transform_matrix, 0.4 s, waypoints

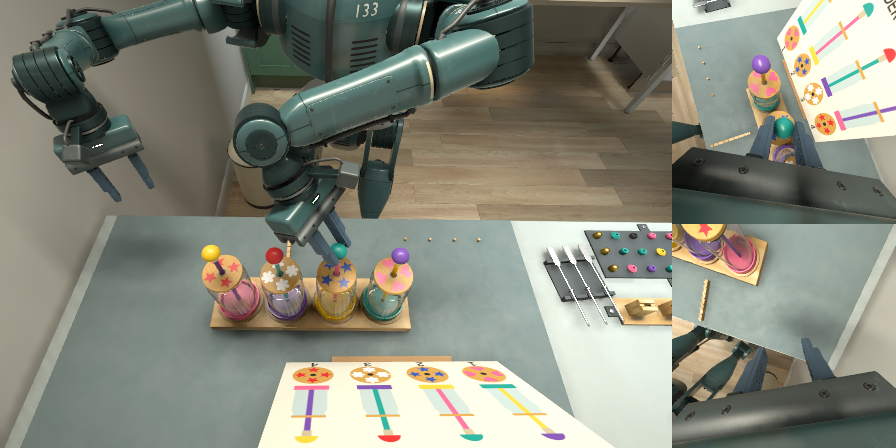R 482 -288 234, 12 13 -98, 71 -70 0, 48. L 530 108 268, 15 50 -86, 96 -29 0, 27. Base. Camera 770 156 726, -52 -11 -84, -24 97 2
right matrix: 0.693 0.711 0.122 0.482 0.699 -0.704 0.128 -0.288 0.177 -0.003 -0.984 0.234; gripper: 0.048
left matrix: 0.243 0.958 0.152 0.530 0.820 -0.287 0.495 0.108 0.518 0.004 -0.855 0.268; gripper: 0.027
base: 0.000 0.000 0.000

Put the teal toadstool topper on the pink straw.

right matrix: 0.693 0.711 0.123 0.482 0.699 -0.704 0.128 -0.288 0.177 -0.003 -0.984 0.234
left matrix: 0.240 0.959 0.150 0.530 0.821 -0.283 0.496 0.108 0.518 0.004 -0.855 0.256; gripper: 0.016
